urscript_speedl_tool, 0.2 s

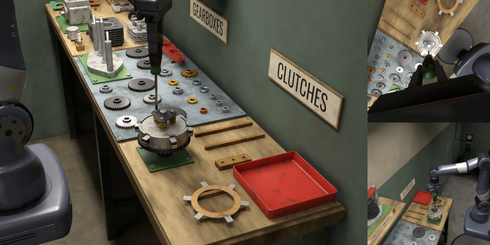R -64 411 1054, -1 100 0, -27 -1 -96, 31. Base. Camera 715, 0 51 86, 100 0 0

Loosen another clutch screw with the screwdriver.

speedl(in_tool([0.004, -0.009, 0.000, -0.01, -0.01, -2.23]), a=5)
rq_move(206)
set_base([0.000, 0.000, 0.00])
